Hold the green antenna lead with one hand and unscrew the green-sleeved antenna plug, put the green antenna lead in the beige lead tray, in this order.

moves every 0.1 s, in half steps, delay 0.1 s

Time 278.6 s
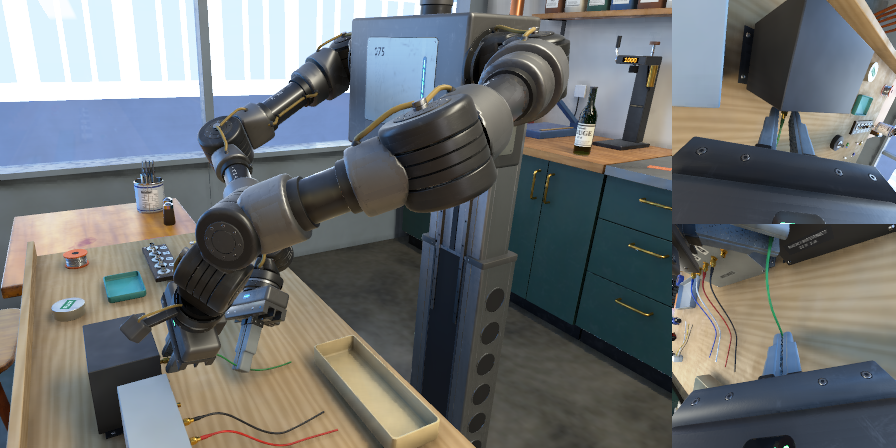C520 R465623416485566427431546556001e442553519 L441612406461587530458454578015e526525376

L502502494429500461500e383444602
L502500494431500463500
L499496494441500468500
L500496497455500476485
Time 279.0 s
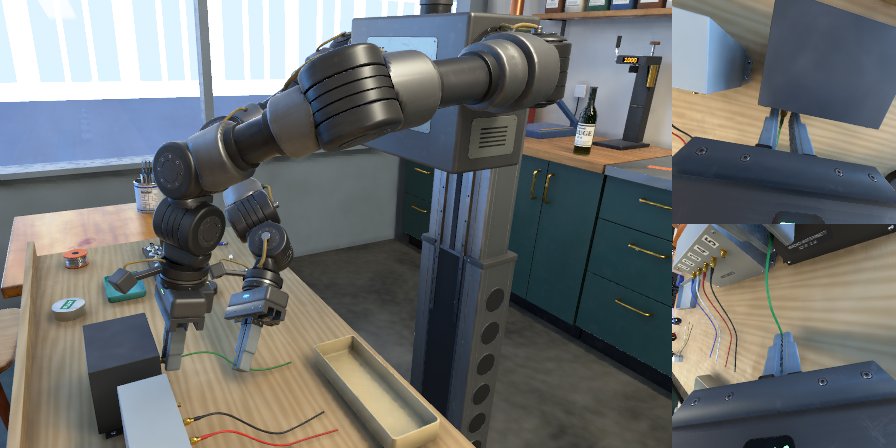C520 R465623416485566427431546556001e442553519 L441612405487598482453510588015e500514400

L502498497474498485500
L504502498491498496500
L501502506512500507500
L500504507531500516500
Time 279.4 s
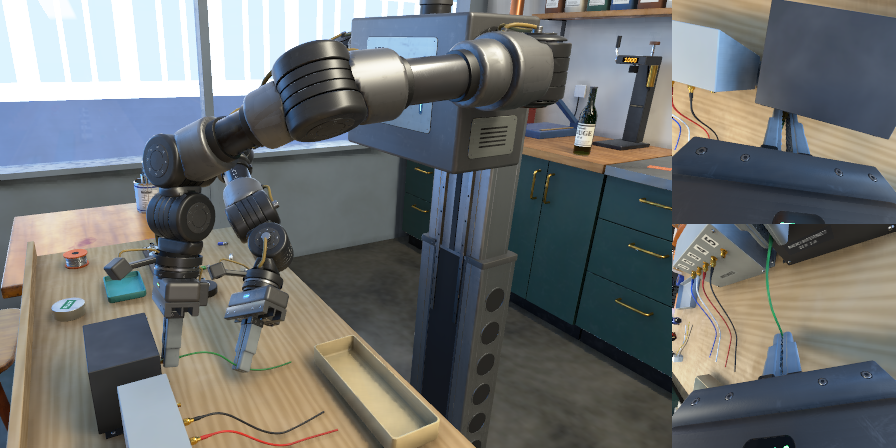C520 R465623416485566427431546556001e442553519 L441612404491596473453520586007e497514405

L500504507551500526500
L500504510563500533500
L499504512569500535500e608538394
L499502512569500535500
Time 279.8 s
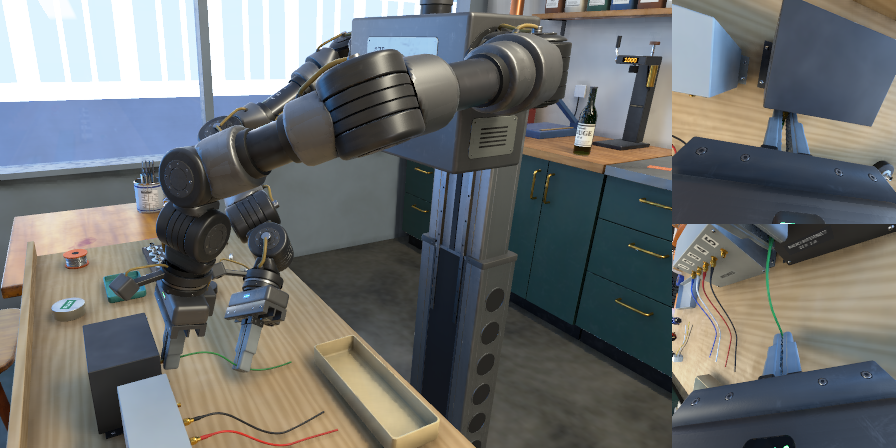C520 R465623416485566427431546556001e442553519 L441612405473596506453482586007e510516389

L500502513569500535500
L499500512566500535500
L500500510555500529500
L501500508543502523500
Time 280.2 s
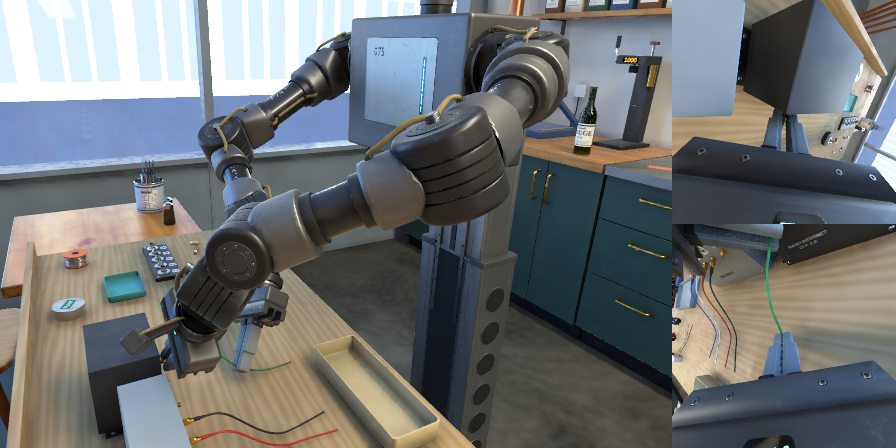C520 R465623416485566427431546556001e442553519 L441612406451574547464434566007e530528375

L502500507523502512500
hold
hold
hold
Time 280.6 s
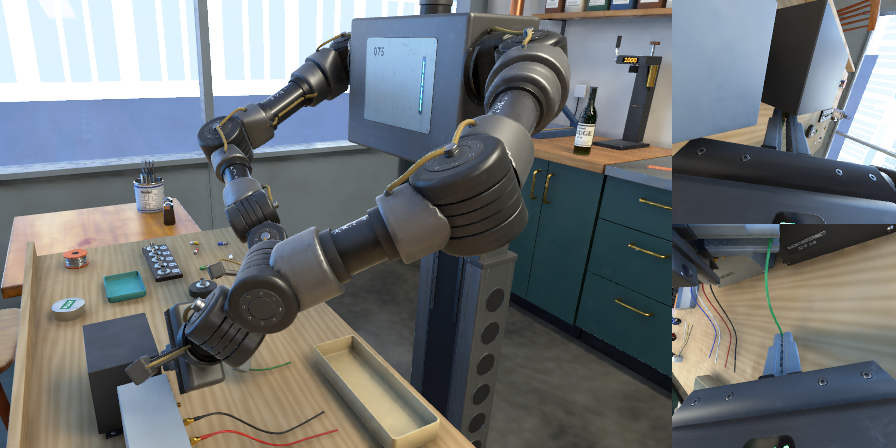C520 R465623416485566427431546556001e442553519 L441611406446562556470423556007e535536374

L502502507489500492510
L502504507470500483508
L502506507452502471500
L500502500440500467500
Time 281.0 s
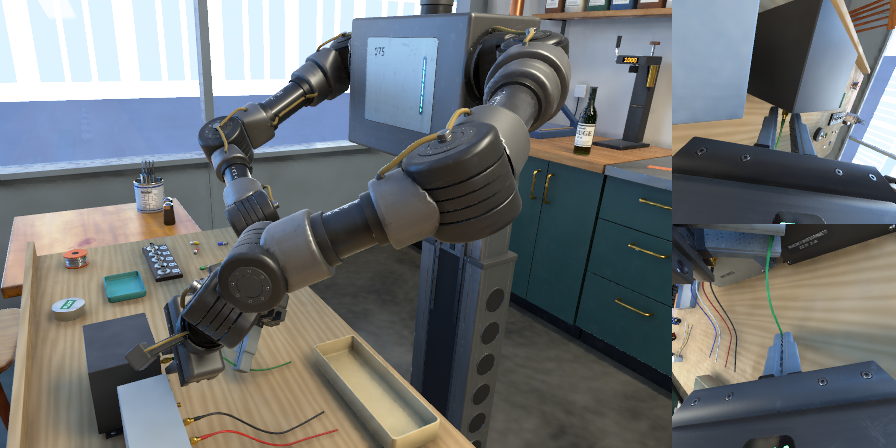C520 R465623416485566427431546556001e442553519 L441612407451573547464433566015e533532374

L500500497432500464500
L502502494431500463500
L502502494431500463500e384442600
L502500494432500464500
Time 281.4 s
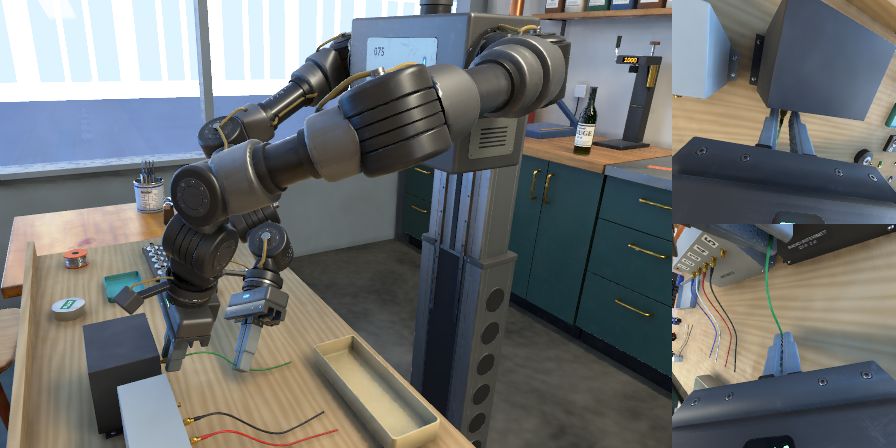C520 R465623416485566427431546556001e442553519 L441613406476597503453486587015e510516388

L499496494441500468500
L500496497454500475485
L502498497474498485500
L504500498494498495500
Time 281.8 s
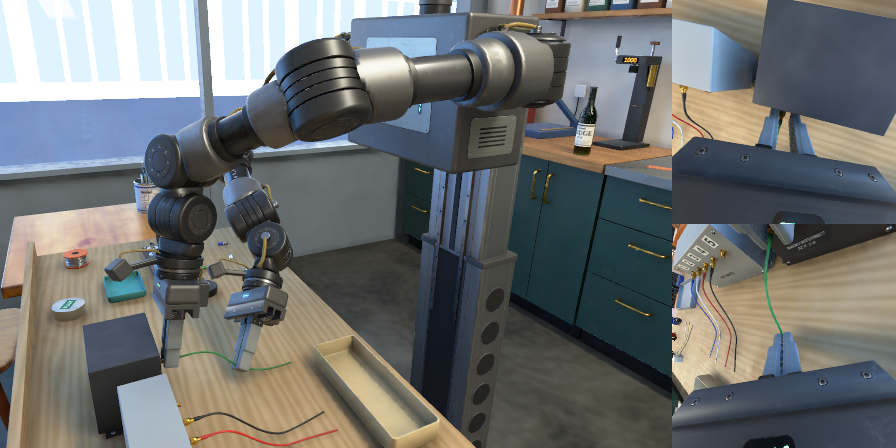C520 R465623416485566427431546556001e442553519 L441612405493595471454523586011e495514407

L500502503514500508500
L499504504531500516500
L500504507549500525500
L498504509561500531500
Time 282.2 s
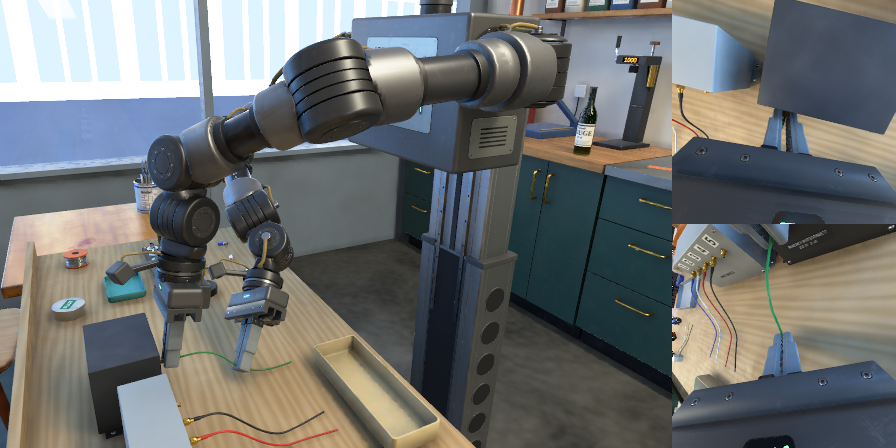C520 R465623416485566427431546556001e442553519 L441612405483598489452502588007e504514395

L499504512568500536500
L499502512571500536500
L499502512569500535500
L499500512566500535500
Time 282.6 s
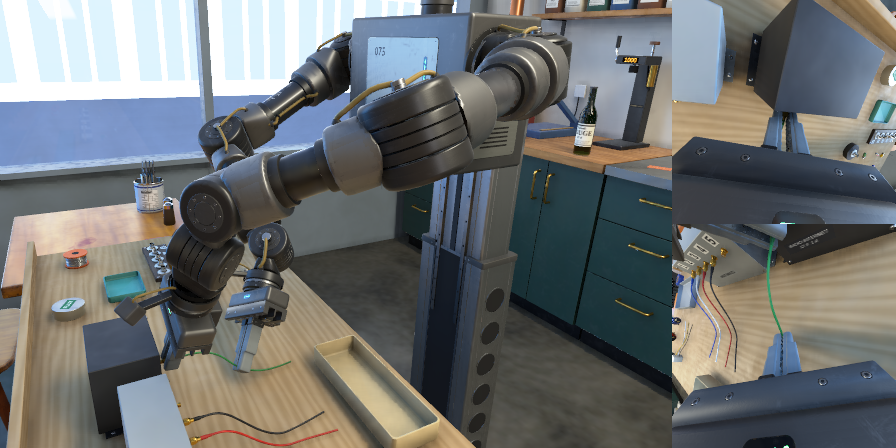C520 R465623416485566427431546556001e442553519 L441612406461588529457455579007e521521380

L500500510555500529500
L501500508543502523500
L502500507523502512500
L502502507506500502510
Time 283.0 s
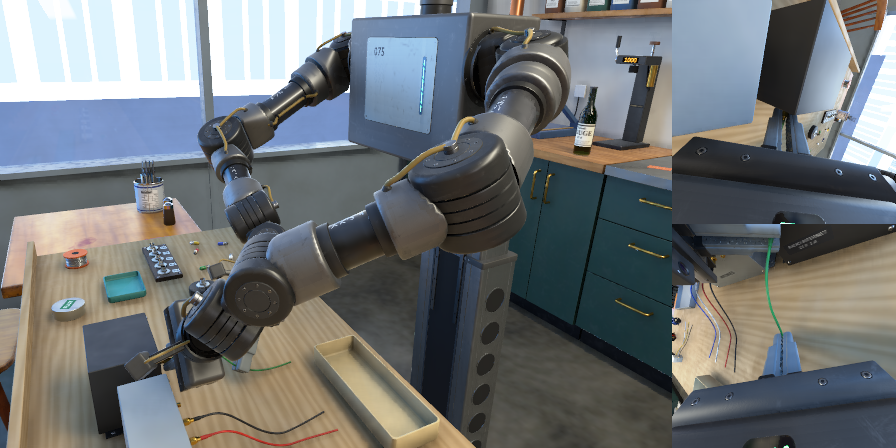C520 R465623416485566427431546556001e442553519 L441611406446562556470423556007e535536374

L501502506486500492508
L501504506470502483500e469456504
L498502499454500475500
L501504498440500467500
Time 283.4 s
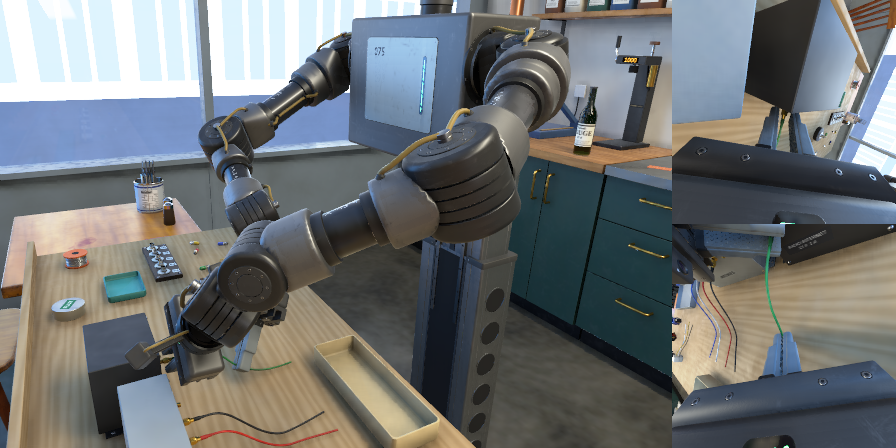C520 R465623416485566427431546556001e442553519 L441612407451573548465433566015e533532374

L501502498432500464500
L501500496431500463500e391428575
L501500496431500463500
L500500493432500464500
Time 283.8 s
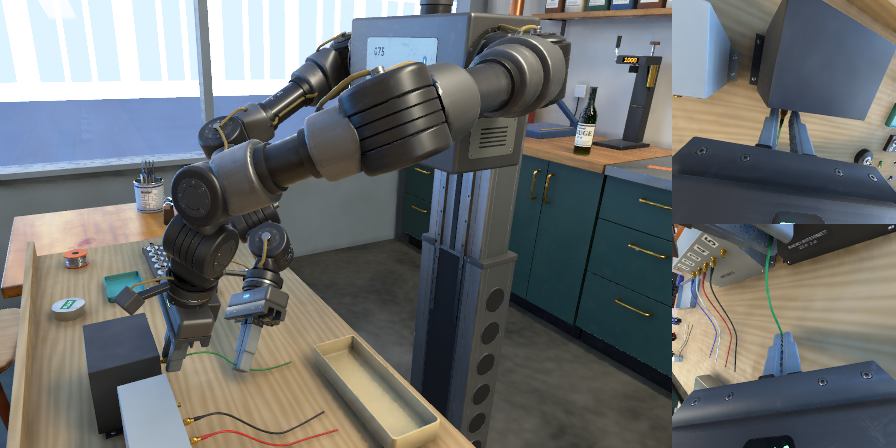C520 R465623416485566427431546556001e442553519 L441613406472596508454479586015e516518383

L501498496441500468500
L501496496455498476485
L503498500474498485500
L503502500492500494500
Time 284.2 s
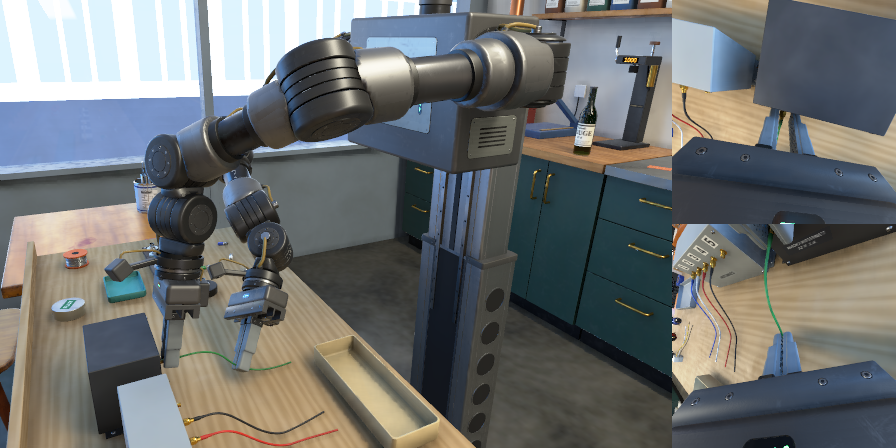C520 R465623416485566427431546556001e442553519 L441612405492596473453521586011e497513404

L501504506514500505500
L500504507531500516500
L501504508551500526500
L500504510563500533500
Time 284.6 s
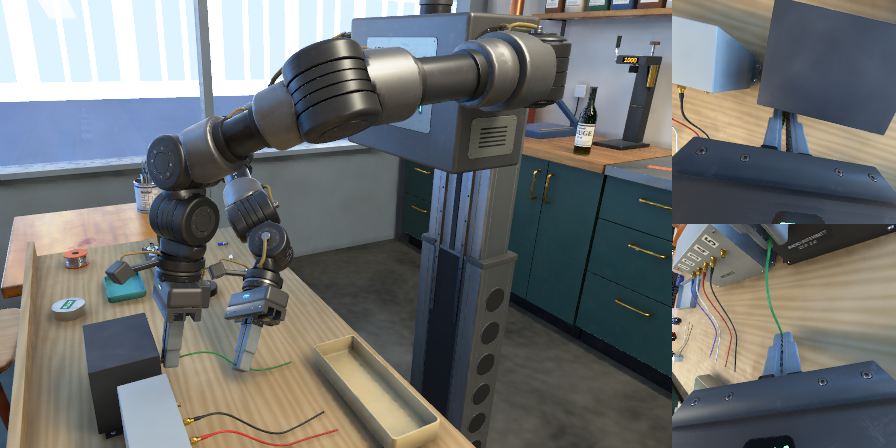C520 R465623416485566427431546556001e442553519 L441612405486598483452508588007e499513401

L499504512569500535500
L499502512569500535500
L500502513569500535500
L500500513566500535500
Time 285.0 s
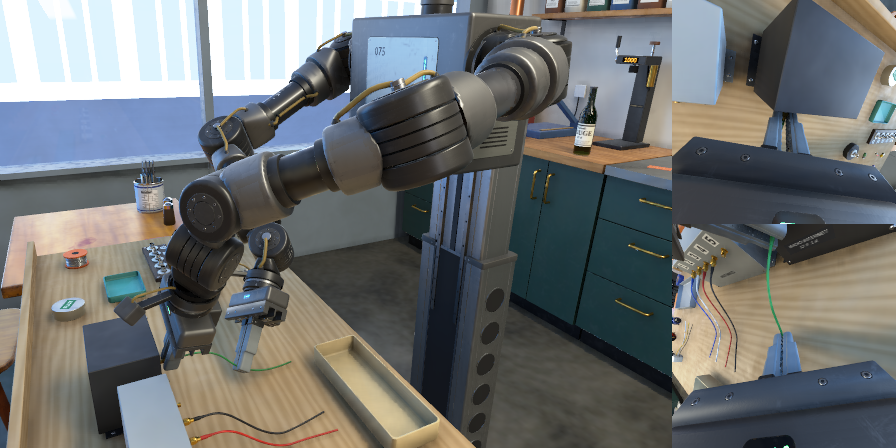C520 R465623416485566427431546556001e442553519 L441612405461588528457456579007e521521380

L500500510555502529500
L501500508543502523500
L502500507523500512500
L502502507508500503510
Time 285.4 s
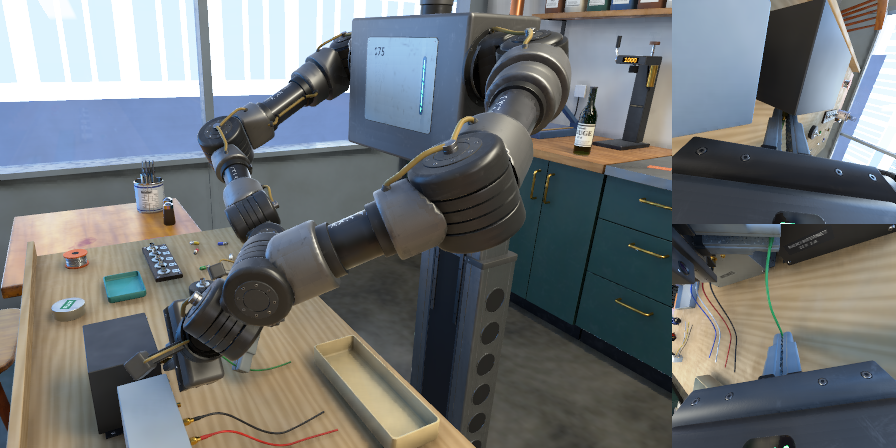C520 R465623416485566427431546556001e442553519 L441611406446563556469424557007e534535374

L502502507488502493508e486476499
L502504507470502483500
L499500502452500474500
L501504498440500467500
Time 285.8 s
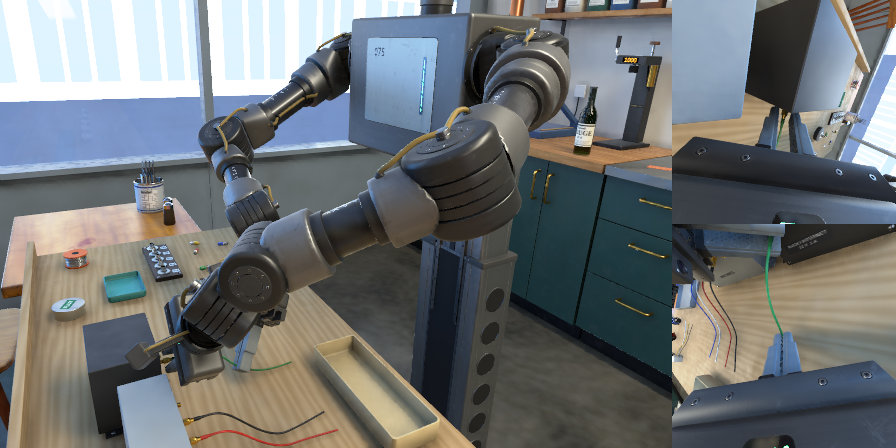C520 R465623416485566427431546556001e442553519 L441612407453577544463438569015e530528375

L500502497432500464500
L501502496431500463500
L501500496431500463500
L502500494433500462500
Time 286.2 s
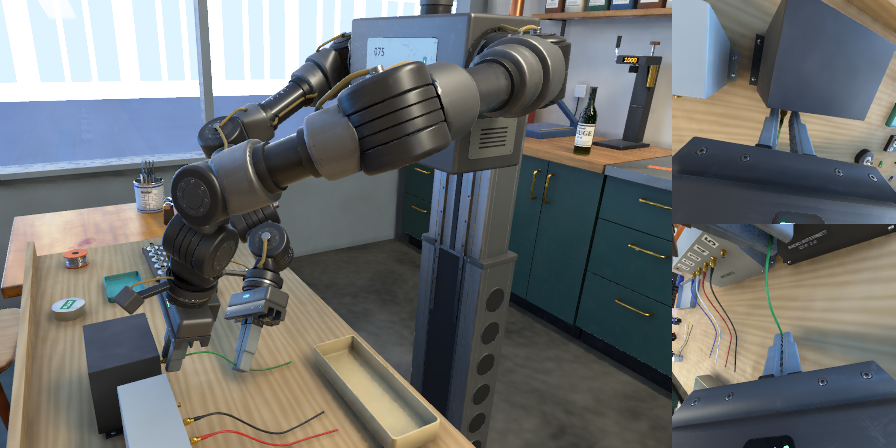C520 R465623416485566427431546556001e442553519 L441613406476597502453486587015e510516388

L501498496441500468500
L500496497455498476485
L501498498475498486500
L503500500494500495500
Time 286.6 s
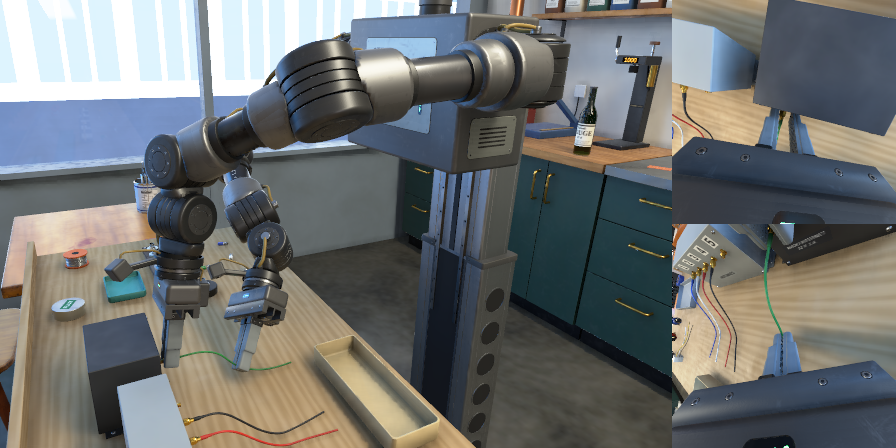C520 R465623416485566427431546556001e442553519 L441612405492596473453521586015e497514405

L503504500512500507500
L500504507531500516500
L501506508549500525500
L500506510563500533500e599520382
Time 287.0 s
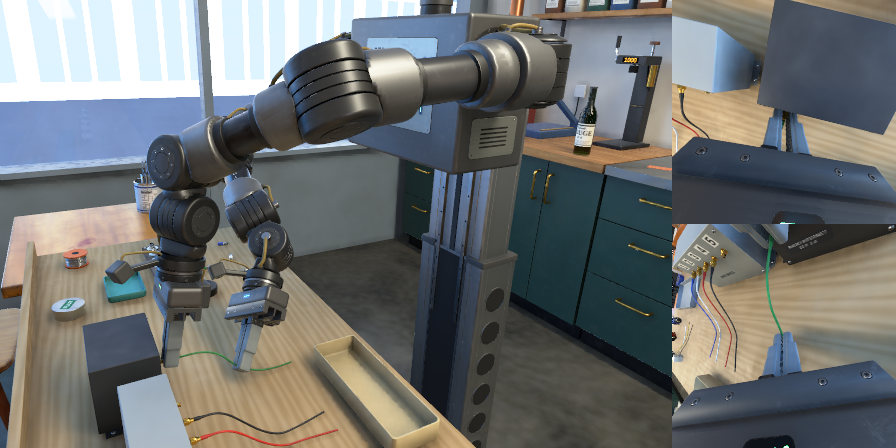C520 R465623416485566427431546556001e442553519 L441612405486598483452508588007e499514401

L499504512571500536500
L500504513571500536500
L500502513569500535500
L500502513566502535500
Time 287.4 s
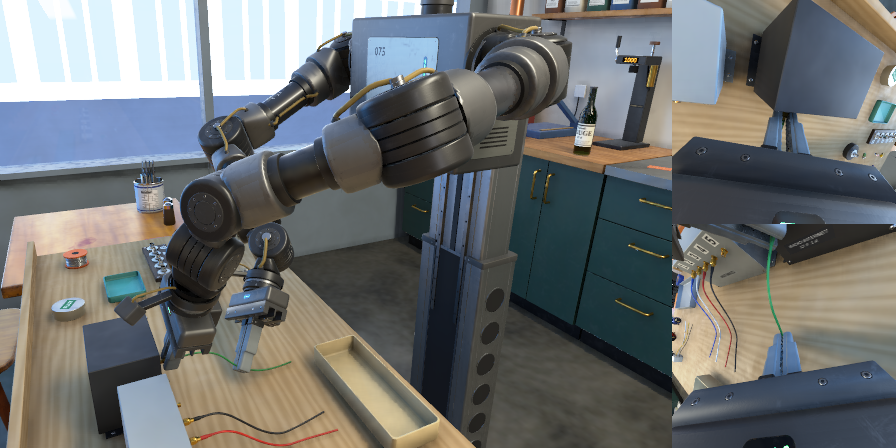C520 R465623416485566427431546556001e442553519 L441612405461588528457456579007e520520380

L502500511555502529500
L503500510543500523500
L503502510524500511500
hold
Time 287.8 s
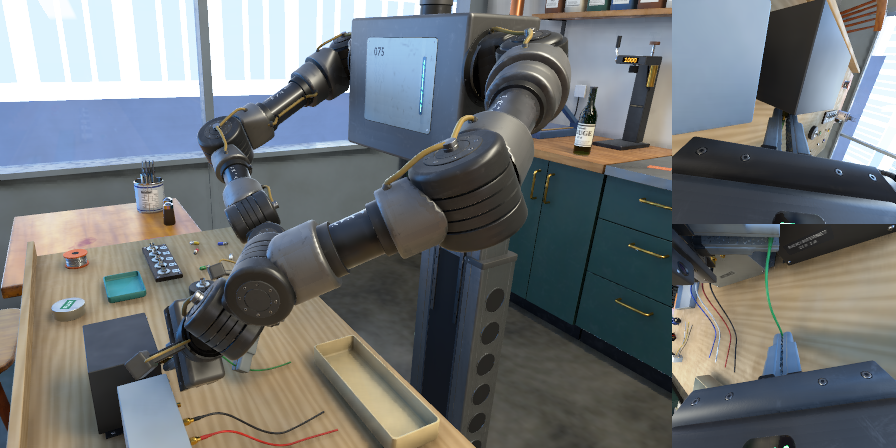C520 R465623416485566427431546556001e442553519 L441611406446563555469424557007e535534374

hold
hold
L502504507486502492510
L502504507470502483508
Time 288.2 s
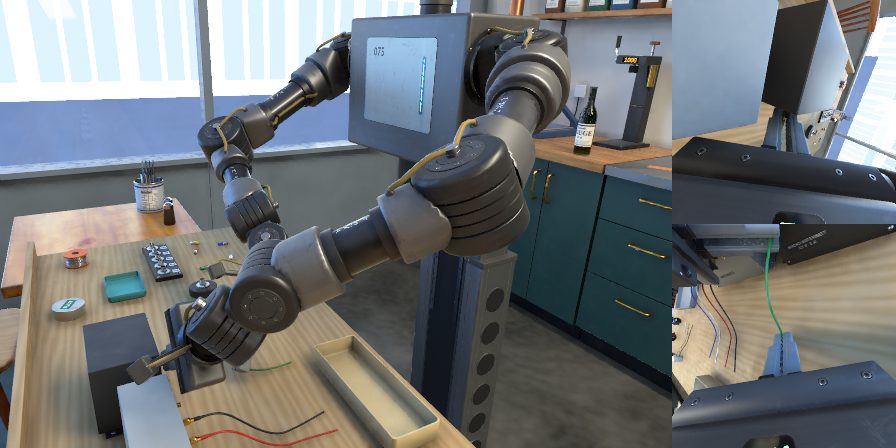C520 R465623416485566427431546556001e442553519 L441611406446565554468425558007e535534374

L502506507453502472500
L500502500441500465500
L500502497433500462500
L501500496431500463500e389426577
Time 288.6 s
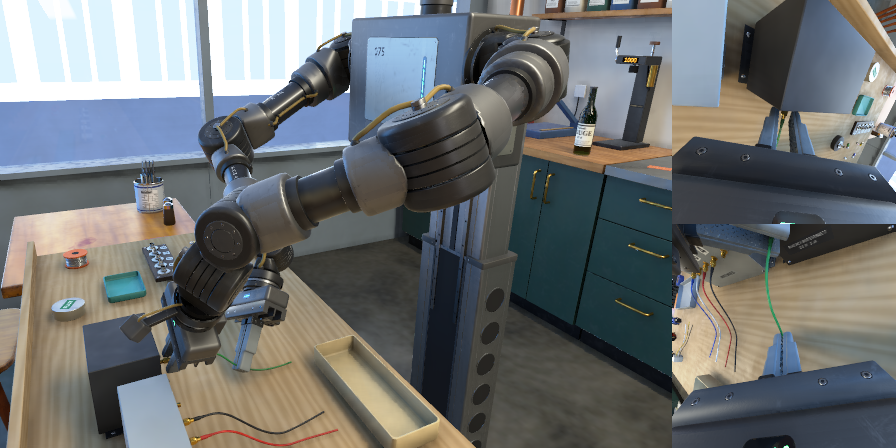C520 R465623416485566427431546556001e442553519 L441613406464590525456460580015e521522379

L501500496431502463500
L500498493432500464500
L501498496441500468500
L500496497455500476485
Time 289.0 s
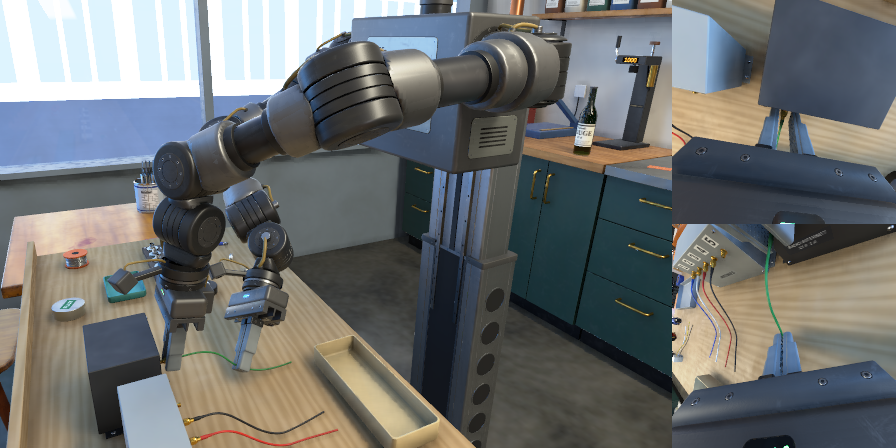C520 R465623416485566427431546556001e442553519 L441613405485598486453505588015e504514394

L501498498475500486500
L503500500492498497500
L501502506514500508500
L500504507531500516500
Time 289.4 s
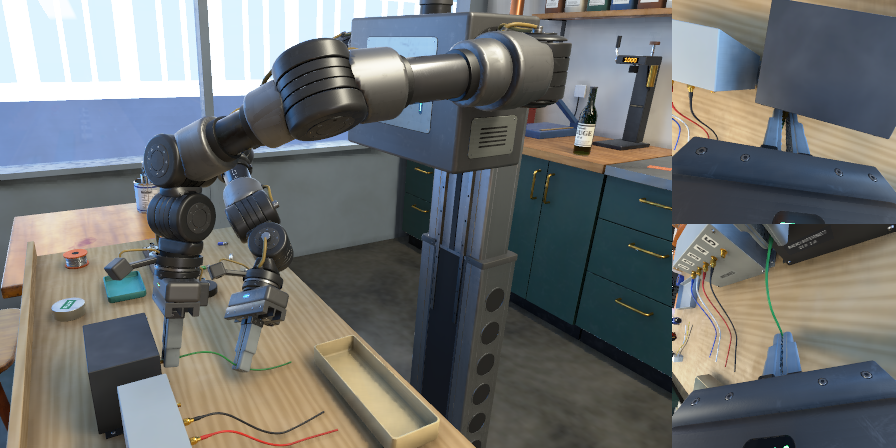C520 R465623416485566427431546556001e442553519 L442612404491596474453519586007e497513405

L501504508549500525500
L500504510561500531500
L499504512571500536500
L499502512571500536500
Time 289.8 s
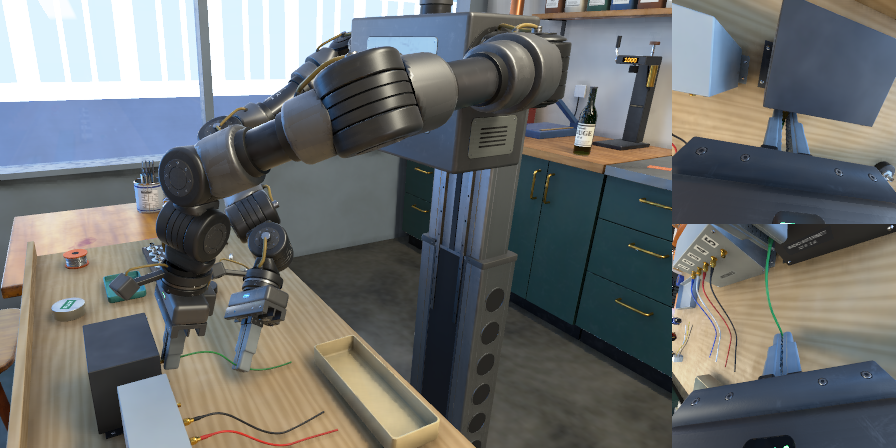C520 R465623416485566427431546556001e442553519 L441612405474596506453482586007e509515389

L500502513569500535500
L500500513566502535500
L500500510555502529500
L501500508543500523500
